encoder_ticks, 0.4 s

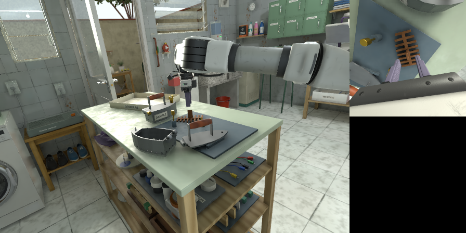R joints -17 100 97 71 79 87 98, 832 -194 98, 0 0 -100, 48 -88 0, 40. Torso joints 681. Base. Camera 313 513 365, 62 -70 -35, -77 -62 -11
1852,3181,3153,2860,2942,3035,3164,40,681,0,0,2048

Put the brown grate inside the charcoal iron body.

1852,3175,3157,2862,2945,3029,3157,40,681,0,0,2048
